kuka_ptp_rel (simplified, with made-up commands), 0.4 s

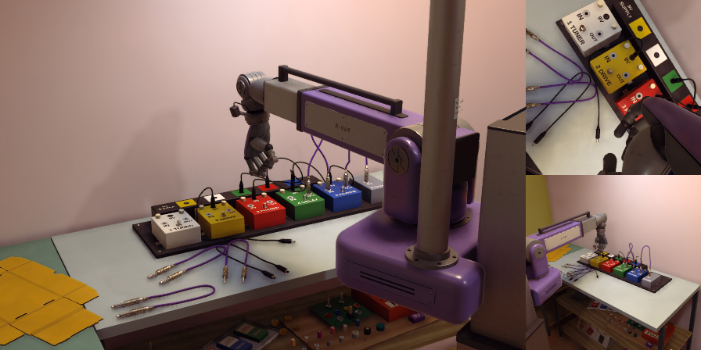R joints 15 92 124 -1 -103 -8, 563 -127 190, -74 9 -67, 67 -8 -74, 9, tips 17 28 104, 18 68 105, 7 37 87, -8 31 78, -19 33 71. Torso joints 704. Base. Camera -528 1167 797, 61 -71 -34, -76 -65 -2

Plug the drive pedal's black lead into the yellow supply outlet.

PTP_REL {A1 0.79, A2 -1.87, A3 -9.3, A4 4.15, A5 3.22, A6 -15.75}
GRIP(9.2)
